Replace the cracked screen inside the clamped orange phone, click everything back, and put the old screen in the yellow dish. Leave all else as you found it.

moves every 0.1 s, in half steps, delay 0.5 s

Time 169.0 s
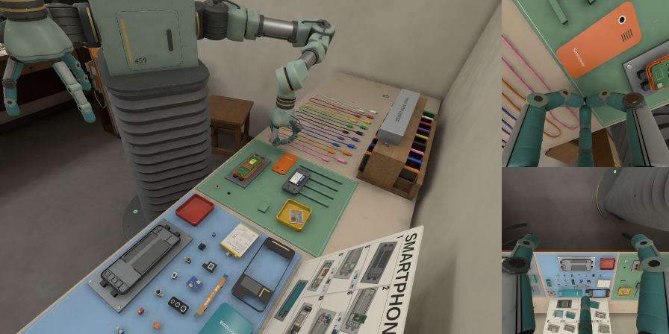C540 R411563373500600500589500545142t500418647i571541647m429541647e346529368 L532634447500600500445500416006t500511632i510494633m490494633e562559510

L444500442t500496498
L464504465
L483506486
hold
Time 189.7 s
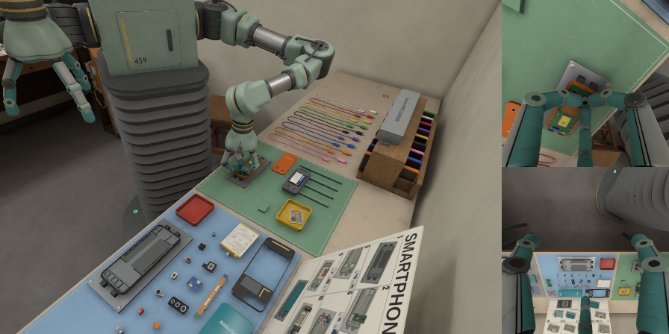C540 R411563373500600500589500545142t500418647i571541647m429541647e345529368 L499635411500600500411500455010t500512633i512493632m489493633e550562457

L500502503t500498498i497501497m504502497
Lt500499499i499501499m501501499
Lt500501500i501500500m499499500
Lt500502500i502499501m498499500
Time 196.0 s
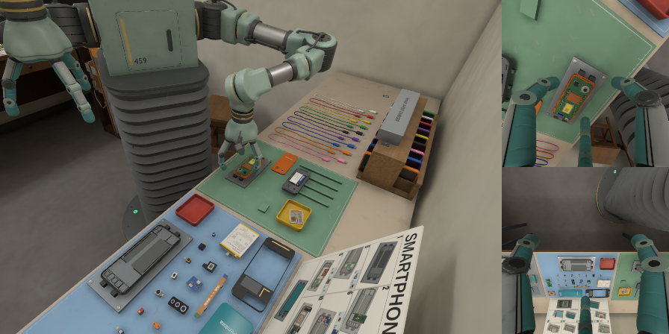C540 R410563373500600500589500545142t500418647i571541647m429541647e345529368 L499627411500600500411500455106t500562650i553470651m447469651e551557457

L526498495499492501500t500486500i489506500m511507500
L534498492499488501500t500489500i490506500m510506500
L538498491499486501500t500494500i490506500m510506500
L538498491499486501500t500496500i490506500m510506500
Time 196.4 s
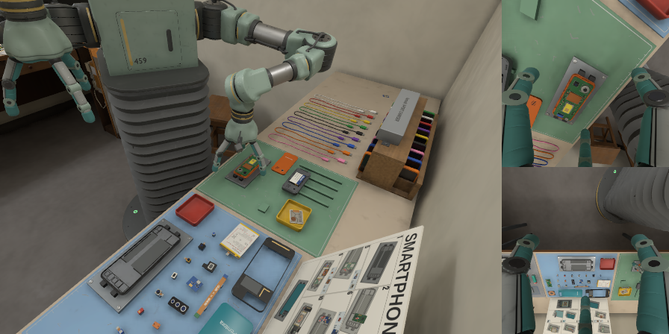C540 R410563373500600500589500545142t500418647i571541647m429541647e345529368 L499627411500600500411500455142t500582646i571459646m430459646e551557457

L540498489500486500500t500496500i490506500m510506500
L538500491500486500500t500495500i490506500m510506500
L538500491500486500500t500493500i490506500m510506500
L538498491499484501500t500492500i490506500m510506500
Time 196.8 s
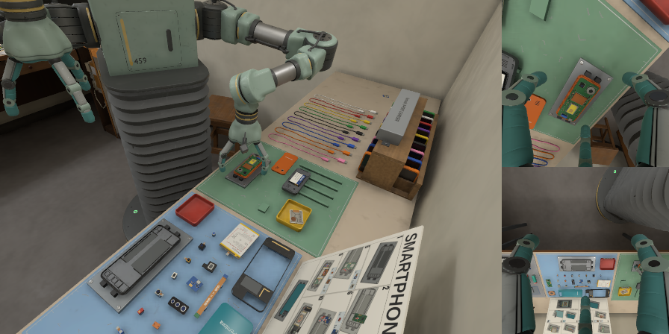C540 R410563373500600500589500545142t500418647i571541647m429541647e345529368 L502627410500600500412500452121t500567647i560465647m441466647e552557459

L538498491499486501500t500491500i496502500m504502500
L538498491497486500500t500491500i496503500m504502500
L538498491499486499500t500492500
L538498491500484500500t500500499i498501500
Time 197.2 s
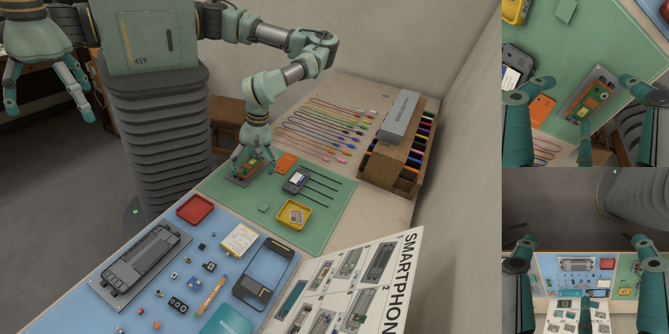C540 R411563373500600500589500545142t500418647i571541647m429541647e345529368 L509627408499600500417499444099t500562647i548472647m452473647e554557462

L538498491499484501500t500489498i484509496m516509496
L540498489499486501500t500496500i499500500m501500500
L540500489499486501500t500488499i489506498m511506498
L538500491500486500500t500501501i507496502m493496502
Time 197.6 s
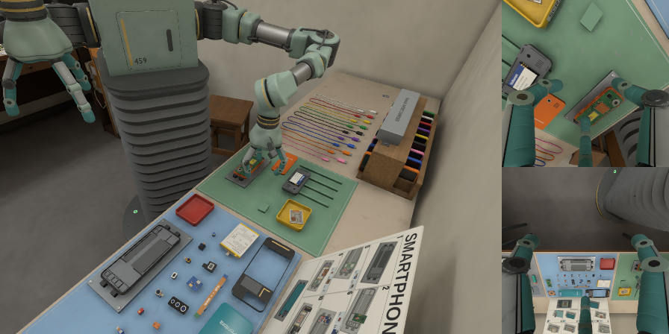C540 R411563373500600500589500545142t500418647i571541647m429541647e345529368 L516627406499600499422498437079t500551647i540477647m460477647e555557465

L538500491500486500500i506497501m494497501
L538498491499486499500
L538498491497486500500i503498500
L538498491499486501500
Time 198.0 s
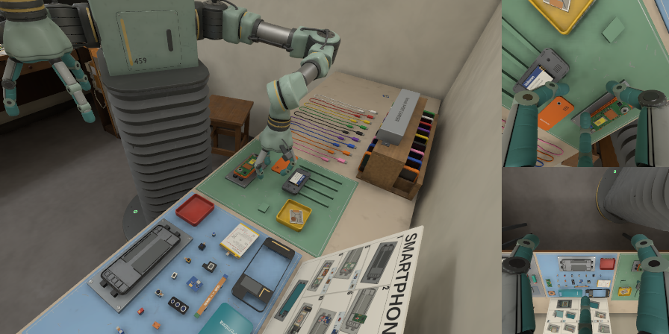C540 R411563373500600500589500545142t500418647i571541647m429541647e345529368 L523627404498600498429497430059t500542646i531482645m470482645e556557467

L538498491499486501500
L536498491500486500500
L533498491500488500500
L523504495500492500500
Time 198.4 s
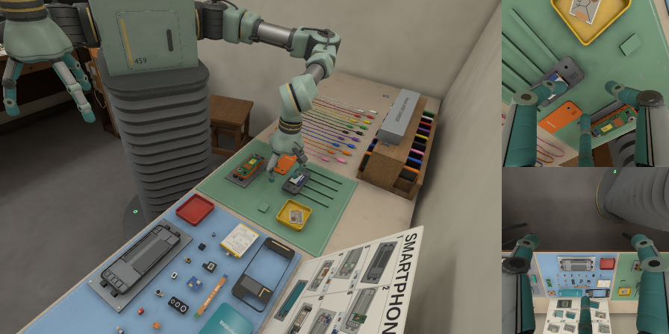C540 R411563373500600500589500545142t500418647i571541647m429541647e345529368 L530627402498600498435497424068t500542647i536479647m464479647e556557468

L510508499
hold
hold
L499498501
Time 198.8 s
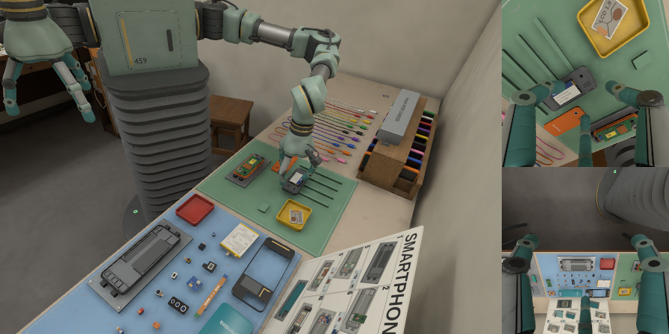C540 R411563373500600500589500545142t500418647i571541647m429541647e345529368 L537628400498600497442496419069t500543647i537479647m463479647e556557469

hold
hold
L499510501
L499522501
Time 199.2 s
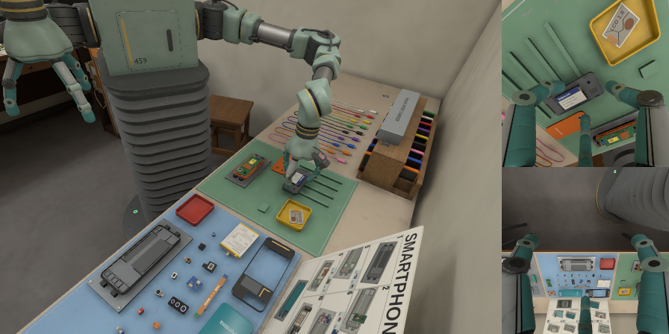C540 R411563373500600500589500545142t500418647i571541647m429541647e345529368 L540629399498600497445496417069t500543647i537479647m463479647e556558469

L500532503500498500500
L499534504
L500528503
L499520501
L499510501
hold
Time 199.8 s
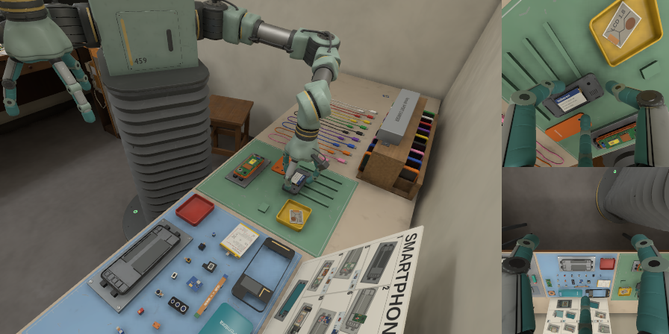C540 R411563373500600500589500545142t500418647i571541647m429541647e345529368 L540631399498600497445496417069t500543647i537479647m463479647e556559469

hold
Lt500496500i496502500m504502500
Lt500488500i490506500m511506500
Lt500488500i490506500
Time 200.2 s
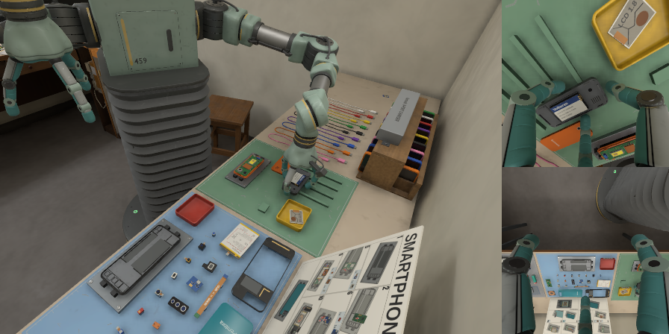C540 R411563373500600500589500545142t500418647i571541647m429541647e345529368 L540637399498600497445496416069t500543647i537479647m463479647e556562469

Lt500496499i495503499m505503499
Lt500494498i491505497m509505497
Lt500490496i486508494m514508494
Li486508495m514508495
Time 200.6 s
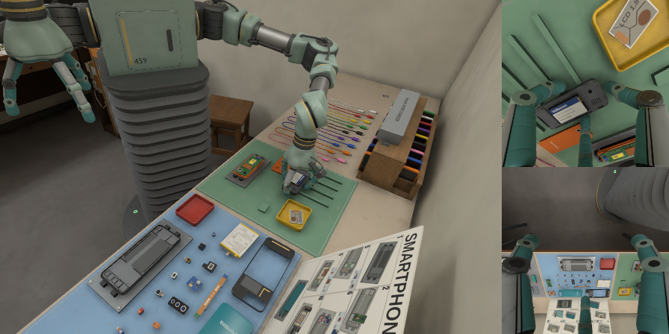C540 R411563373500600500589500545142t500418647i571541647m429541647e345529368 L540637399498600497445496416065t500540647i535480647m465480647e556563468

Li487507496
Lm513507496
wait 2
L499490501
L499482501
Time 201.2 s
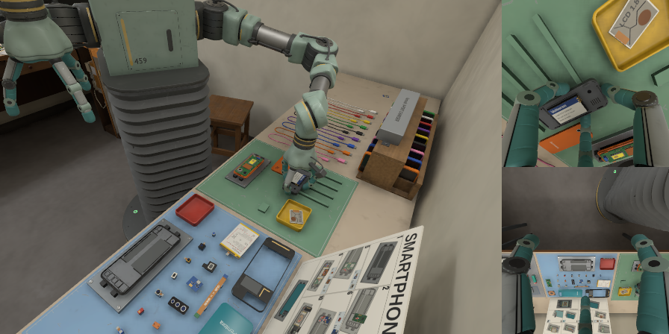C540 R411563373500600500589500545142t500418647i571541647m429541647e345529368 L540637399498600497445496416055t500535646i531483646m469483646e556563468

L499468501
L500460503
L500468503
hold
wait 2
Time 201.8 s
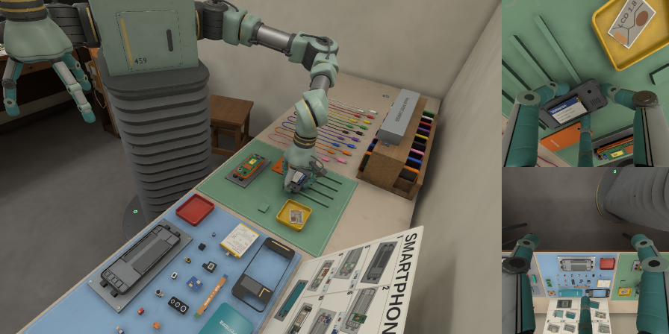C540 R411563373500600500589500545142t500418647i571541647m429541647e345529368 L540636399498600497445496416055t500535646i531483646m469483646e556562469

L480498508
L457496516
L426498527
L402496536e496518496
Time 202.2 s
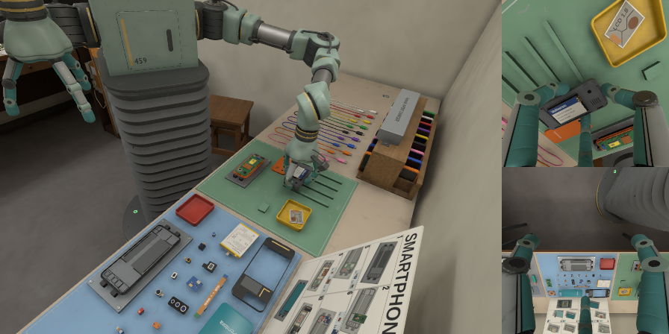C540 R411563373500600500589500545142t500418647i571541647m429541647e345529368 L540631399498600497445496416055t500535646i531483646m469483646e556559469

L385498542500502500500e492518486
L378498543e489520480
L379500542503502500500i486506496
L390498539
L420504530
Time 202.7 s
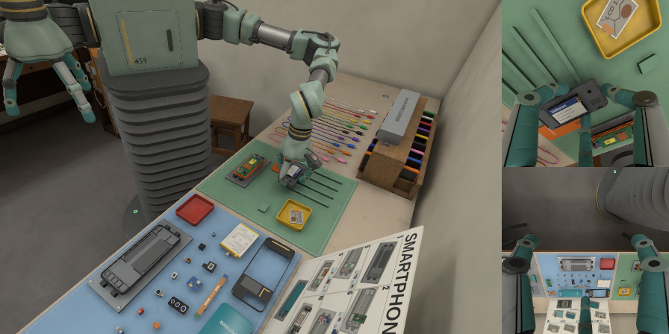C540 R411563373500600500589500545142t500418647i571541647m429541647e345529368 L534631401498600497445496416055t500535646i531483646m469483646e556560469

L450508520
L477508511
hold
hold
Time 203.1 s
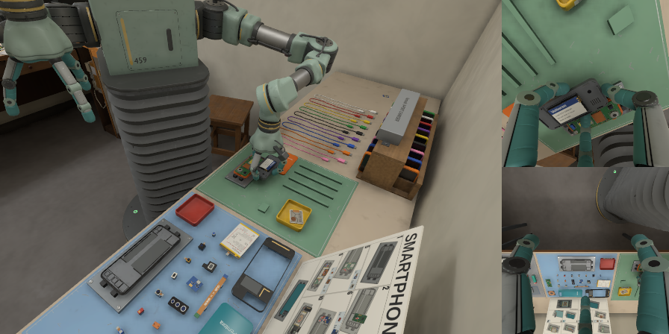C540 R411563373500600500589500545142t500418647i571541647m429541647e345529368 L514631408498600497445497417055t500535646i531482646m469483646e555563467

Lm514506496
hold
L499498501
L499502501
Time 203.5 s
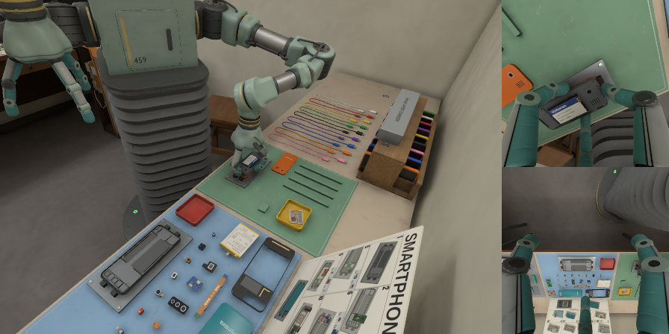C540 R410563373500600500589500545142t500418647i571541647m429541647e345529368 L502633412498600498444497417055t500535646i531482646m469483646e553565463

L499506501
L499506501
Lt500493498i490505497m511505497
L500500503t500498499i496502499m504502499
Lt500501500i501500500m499500500
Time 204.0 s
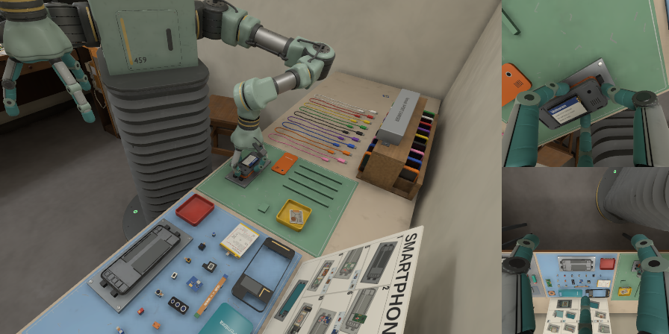C540 R411563373500600500589500545142t500418647i571541647m429541647e345529368 L502633412498600498444497417055t500535646i531482646m469482646e553565463

Lt500502500i502499500m498499500
Lt500503500i502498500m498498500
Lt500504500i503498500m497498500
Lt500506500i505497500m495497500
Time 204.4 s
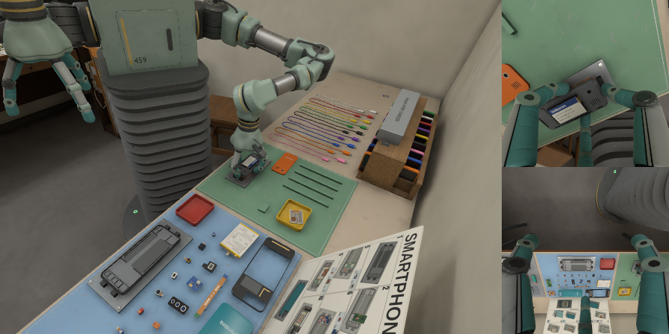C540 R411563373500600500589500545142t500418647i571541647m429541647e345529368 L502634412498600498445497417056t500535646i531482646m469482646e552566463

Li504498500
hold
hold
hold
hold
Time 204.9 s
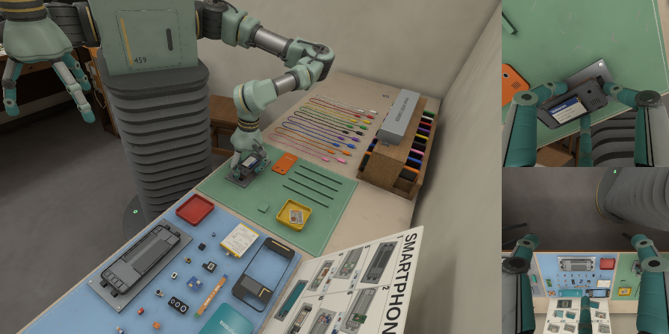C540 R411563373500600500589500545142t500418647i571541647m429541647e345529368 L502634412498600498444497417064t500540646i535480646m465480647e553566463

L500490500
L499482501
L501470504
L507466513
L522472534
L537484559501500499500
L545496576503500497500
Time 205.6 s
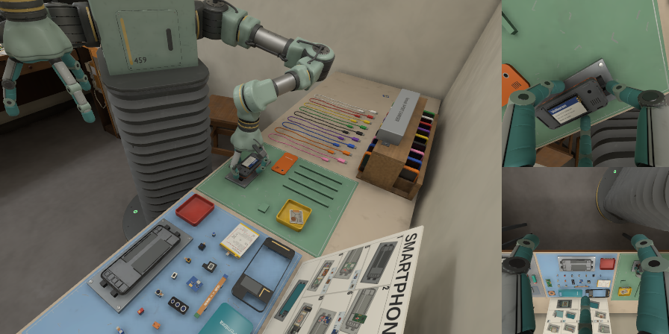C540 R411563373500600500589500545142t500418647i571541647m429541647e345529368 L502634412498600498444498417071t500543646i538478646m462478646e553566463

L545500573503498497500
L534508556
L519514534
L508522517501500499500
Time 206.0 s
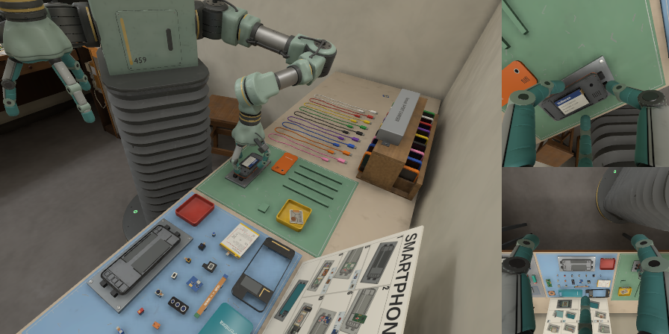C540 R410563373500600500589500545142t500418647i571541647m429541647e345529368 L504629414498600498444497417071t500543646i538478646m462478646e554563465

L501526507
L501532504t500500501
L503540506t500501502
L503540509
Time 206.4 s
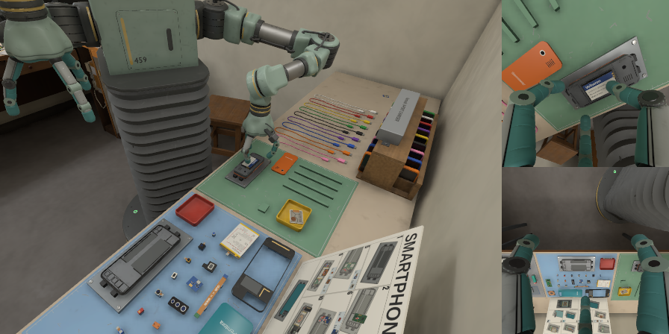C540 R411563373500600500589500545142t500418647i571541647m429541647e345529368 L511629426499600499445499416071t500543646i538478646m462478646e559561478

L504536510t500503503
L503520509t500504503
L503504506t500505504
L497484500
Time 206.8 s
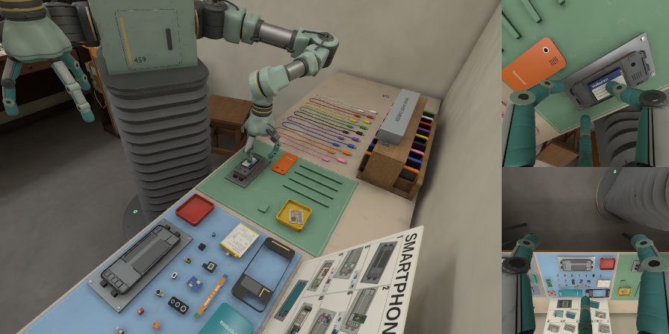C540 R410563373500600500589500545142t500418647i571541647m429541647e345529368 L512631427499600497445497417070t500542645i538478646m462478646e559562481

L492468491t500504503
L485460481
L482458478t500499499
L486472486t500497498
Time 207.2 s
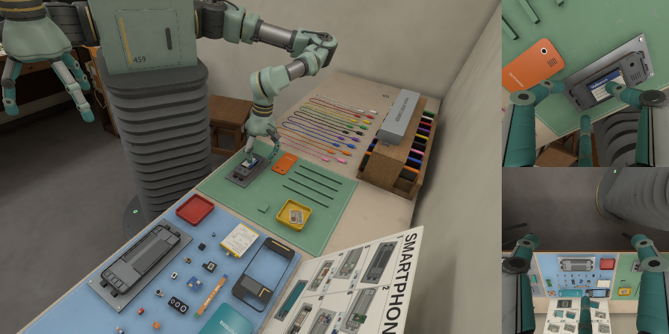C540 R410563373500600500589500545142t500418647i571541647m429541647e346529368 L512632427497600494445494417070t500542645i538478646m462478646e560563483

hold
hold
hold
L516500502t500495500i497502500m504502500
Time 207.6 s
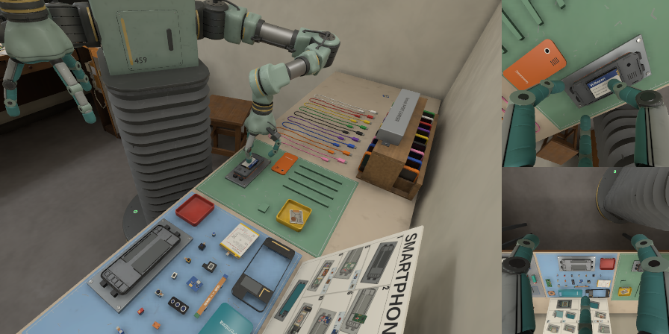C540 R411563373500600500589500545142t500418647i571541647m429541647e346529368 L512628426499600499445499416073t500547649i538478646m462478646e559560479

L531502501t500494499i494504499m507504499
L561506500t500481495i476513493m524514493
L581510500t500495499i495503499m506503499
L596514499t500504501i505497502m495497502
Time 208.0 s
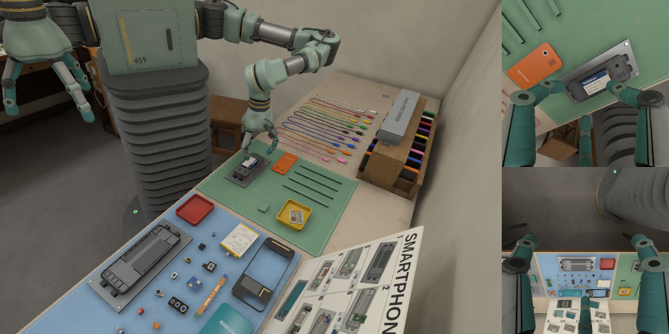C540 R410563373500600500589500545142t500418647i571541647m429541647e345529368 L510624424500600500445500416071t500544647i538478646m462478646e558559475

L595518500
L572524500
L544530502
L517522500
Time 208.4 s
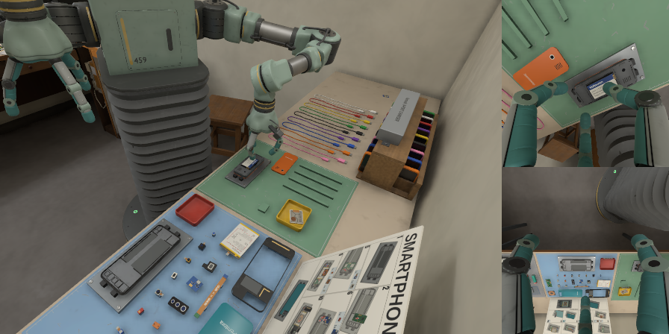C540 R411563373500600500589500545142t500418647i571541647m429541647e345529368 L515625424500600500445500416051t500535645i529484645m472484645e559558478

L504512501
L500500500
hold
hold
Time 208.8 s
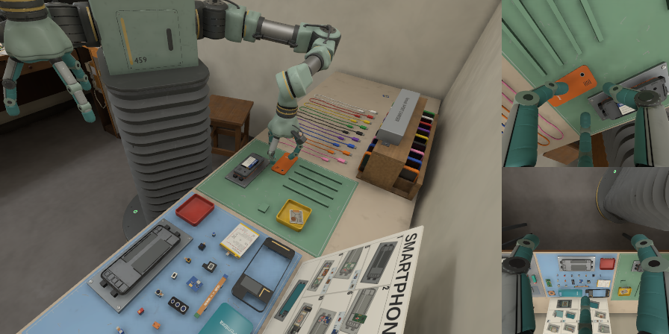C540 R411563373500600500589500545142t500418647i571541647m429541647e345529368 L531629424500600500445500416060t500538646i533481647m468481647e561558486

hold
hold
hold
L496496501
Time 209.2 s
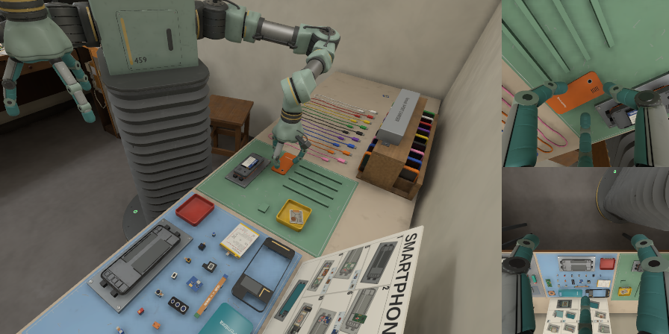C540 R411563373500600500589500545142t500418647i571541647m429541647e345529368 L534632423500600500445500416061t500538646i534481647m467481647e561559487

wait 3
L500514503500498500500
L501528504
L503534506500496500500
L501528504
hold
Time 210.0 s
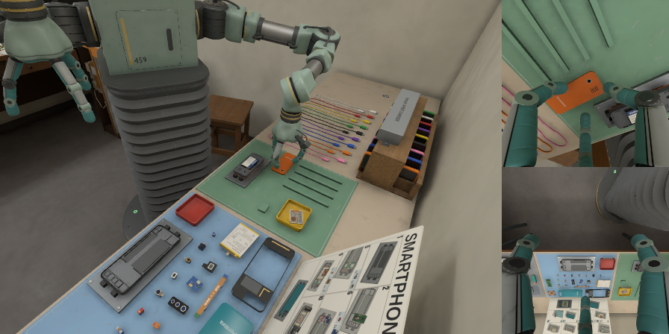C540 R411563373500600500589500545142t500418647i571541647m429541647e345529368 L533632423500600500445500416061t500538646i534481647m467481647e561559487

L499506501
hold
Lt500497500i496502500m504502500
Lt500489500i490506500m511506500
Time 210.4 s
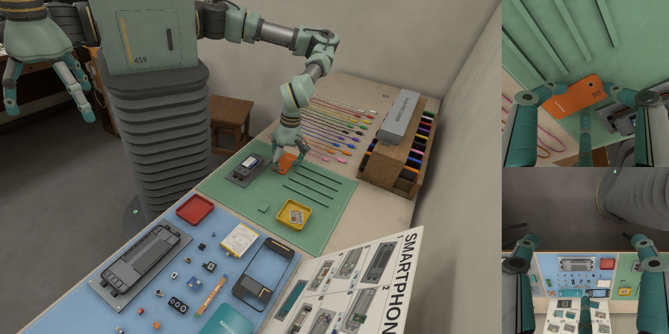C540 R411563373500600500589500545142t500418647i571541647m429541647e345529368 L534636424500600500446500416061t500538646i534481647m467481647e561561487

Lt500489500i490506500
Lt500500499i499501499m502501499
Lt500499499i495502498m505503497
Lt500494499i490505497m511506497
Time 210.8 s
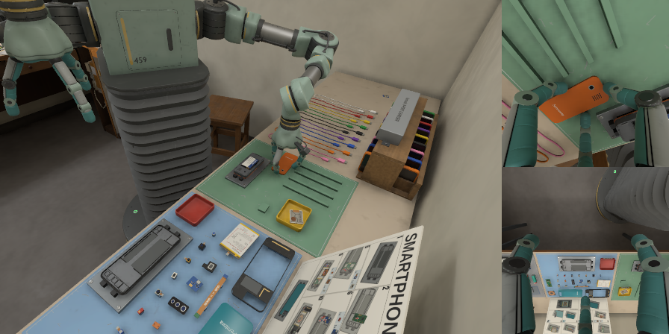C540 R411563373500600500589500545142t500418647i571541647m429541647e345529368 L534638424500600500447500415061t500538646i533481647m467481647e561562487

Lt500493499
hold
hold
L499494501m510505497
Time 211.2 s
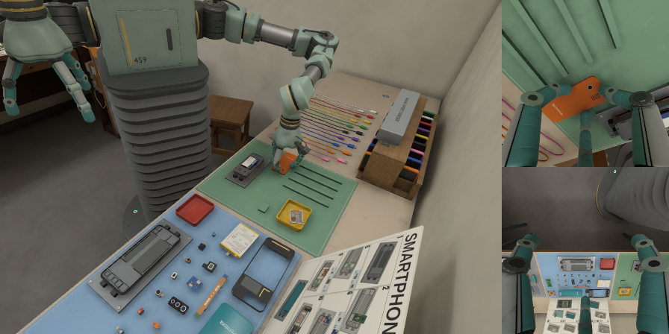C540 R410563373500600500589500545142t500418647i571541647m429541647e345529368 L534637424500600500447500415049t500532646i529484647m472484647e561562487

L499486501
L499472501
L499458501
L499450501
L499452501
L499468501
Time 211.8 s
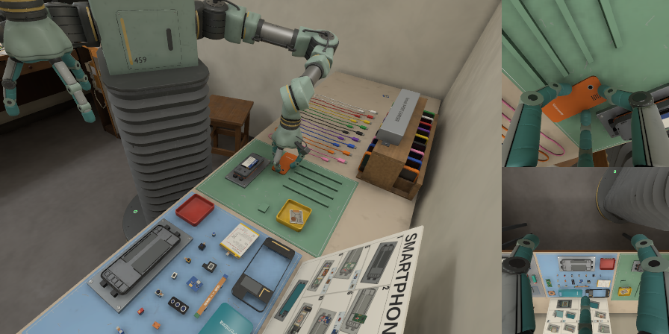C540 R411563373500600500589500545142t500418647i571541647m429541647e345529368 L534637424500600500447500415047t500530646i529485647m472485647e561562487

hold
L499494501
hold
hold
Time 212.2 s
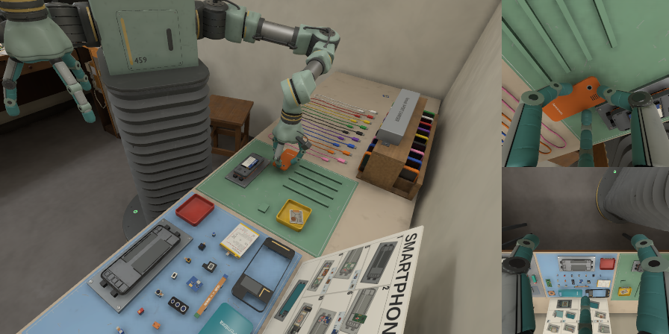C540 R411563373500600500589500545142t500418647i571541647m429541647e345529368 L534632424500600500447500415045t500528646i528486647m472486647e561559488

L483498497
L466498491
L440498481501502501500
L418496473
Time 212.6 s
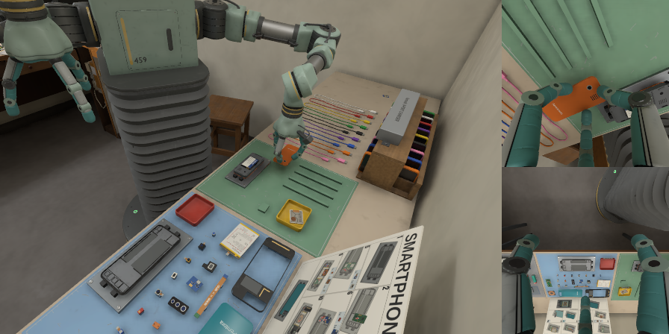C540 R411563373500600500589500545142t500418647i571541647m429541647e345529368 L534628424500600500447500415045t500528646i528486647m472486647e561558488

L400496466504502501500
L393496464
L397496466504502501500
L410498470
L435502479
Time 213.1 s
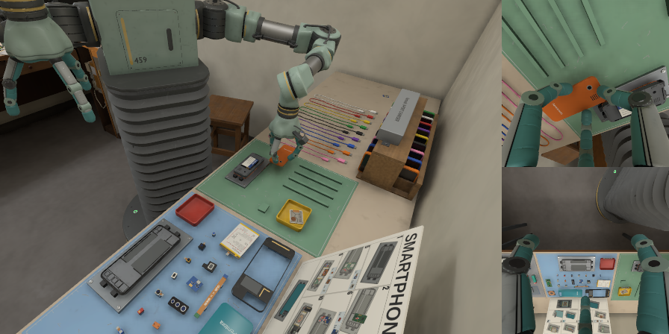C540 R411563373500600500589500545142t500418647i571541647m429541647e345529368 L529628422500600500447500415045t500528646i528486647m472486647e561558484

L458506488500500503500
hold
L493502498
hold
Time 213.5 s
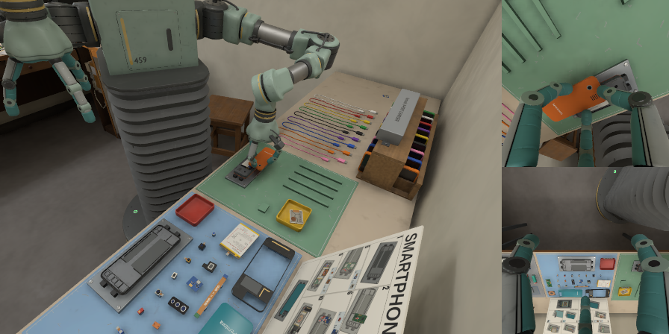C540 R411563373500600500589500545142t500418647i571541647m429541647e345529368 L511628416499600502446501416045t500528646i528486647m472486647e556560469

hold
L500498503
hold
hold
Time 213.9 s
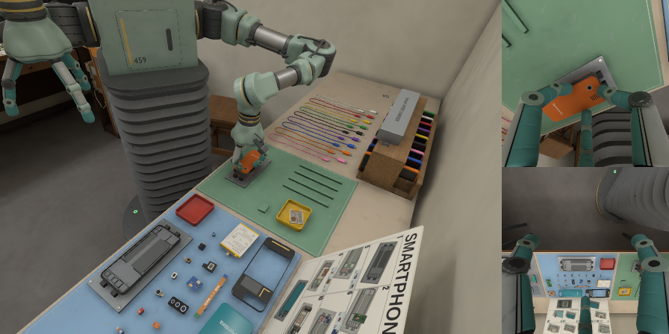C540 R410563373500600500589500545142t500418647i571541647m429541647e345529368 L502629413498600503445502416045t500528646i528486647m472486647e552563461

hold
L501498504
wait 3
L499502501500500497500
L500504500499500496500
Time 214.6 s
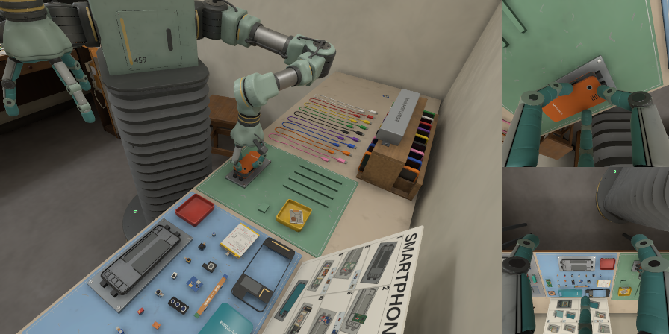C540 R410563373500600500589500545142t500418647i571541647m429541647e345529368 L502629413498600503445501416045t500528646i528486647m472486647e552563461

L500504500
hold
L499498501499500499500t500500499i494501498m506501498
Lt500507500i501497499m499497499
L500498503t500511501i506494500m494494499
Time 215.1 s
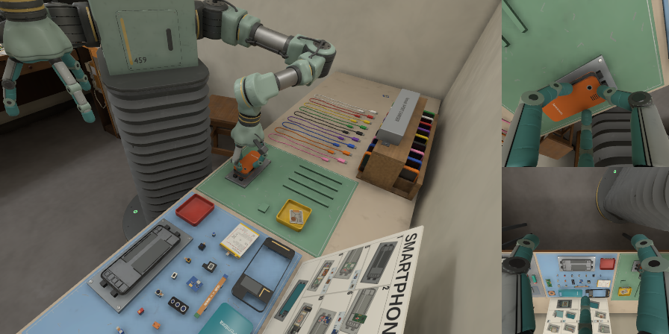C540 R411563373500600500589500545142t500418647i571541647m429541647e345529368 L502629413498600503445501416045t500528646i528486647m472486647e552563461

L500498503i506494500m493494500
hold
hold
Lm499499500
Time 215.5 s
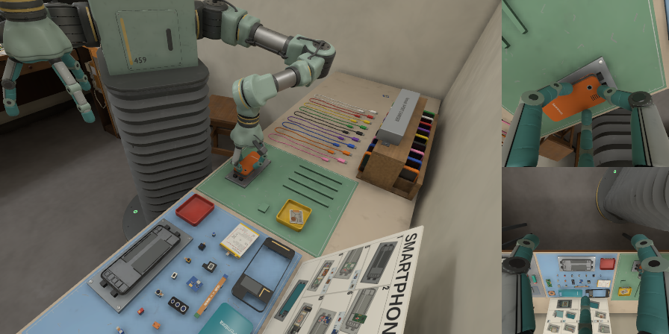C540 R410563373500600500589500545142t500418647i571541647m429541647e345529368 L502630413500600502446502416045t500529646i529486647m472486647e552563461

hold
hold
L501490504t500505500i504498500m497498500
L507482513
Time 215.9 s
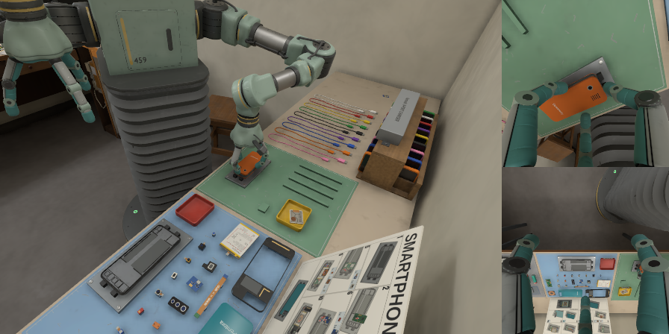C540 R411563373500600500589500545142t500418647i571541647m429541647e345529368 L503630413500600502446502416062t500539647i534480647m466481647e552563461

L522486537
L537494562497502500500t500501500
L548504576
L547508574497500500500
L533514554497500500500
L516522531
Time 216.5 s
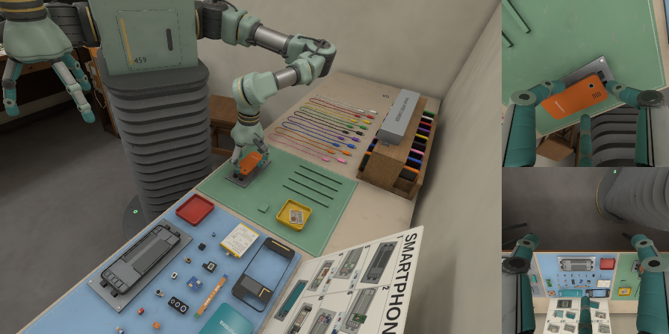C540 R410563373500600500589500545142t500418647i571541647m429541647e345529368 L503628414500600502445502416071t500544647i537478647m463479647e552562461

L505528511
L501534507
L501534507
L503528509
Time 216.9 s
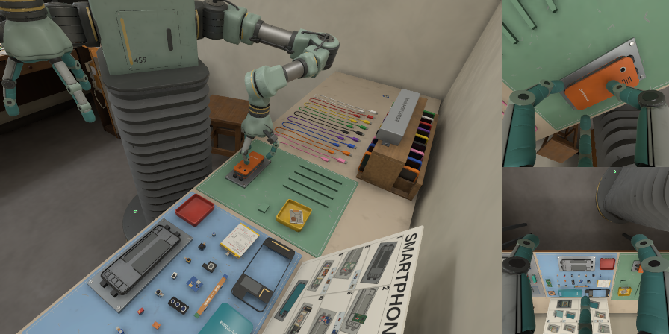C540 R411563373500600500589500545142t500418647i571541647m429541647e345529368 L511629426500600500445500416072t500544647i538478646m462478647e558561475

L503516509t500500502
L500502506t500500503
L496484499
L490468490
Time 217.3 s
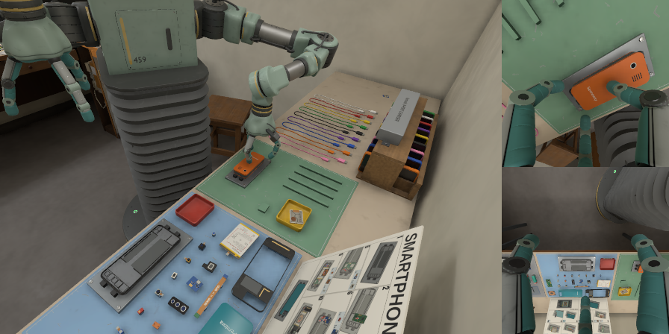C540 R410563373500600500589500545142t500418647i571541647m429541647e345529368 L512631427499600496445496417071t500544645i538478646m462478647e559563481

L485460481
L483460480t500500499
L488476487
L493488496
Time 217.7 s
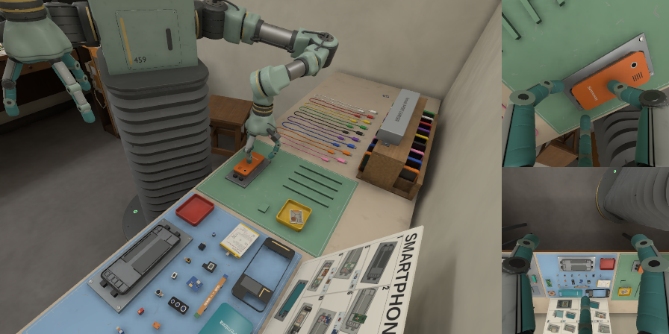C540 R411563373500600500589500545142t500418647i571541647m429541647e346529368 L512631427498600496445496417072t500545647i538478646m462478647e560563482

hold
hold
L491480506t500504500i503498500m496498500
L481460512t500512500i511494500m489494500
